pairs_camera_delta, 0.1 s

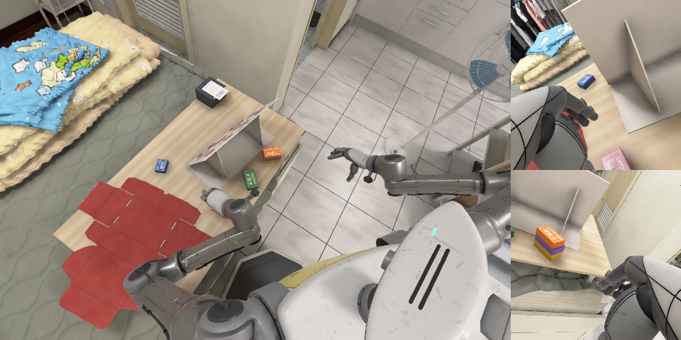R 360 -8 1024, -24 43 87, -48 -83 28, 104, tips 9 -10 133, 25 111 135, 6 113 135, -11 113 131. L -134 124 939, -6 31 95, 83 54 -13, 101, tips 9 8 133, 25 -109 136, 6 -110 135, -11 -110 131. Base. Camera 1140, 11 -42 -90

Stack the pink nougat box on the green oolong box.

R: position x=+0 y=+0 z=+1 rotation rx=-0.1 ry=+0.1 rz=+0.0 thumb thumb_x=+0 thumb_y=+0 thumb_z=+0 index index_x=+0 index_y=+2 index_z=+0 middle middle_x=+0 middle_y=+0 middle_z=+0 ring ring_x=+0 ring_y=+0 ring_z=+0 | L: position x=+0 y=+0 z=+0 rotation rx=-0.3 ry=-0.6 rz=-0.1 grip=+1 thumb thumb_x=+0 thumb_y=+0 thumb_z=+0 index index_x=+0 index_y=+0 index_z=+0 middle middle_x=+0 middle_y=+0 middle_z=+0 ring ring_x=+0 ring_y=+0 ring_z=+0 | base forward=+0 left=+0 turn_left=+0.0
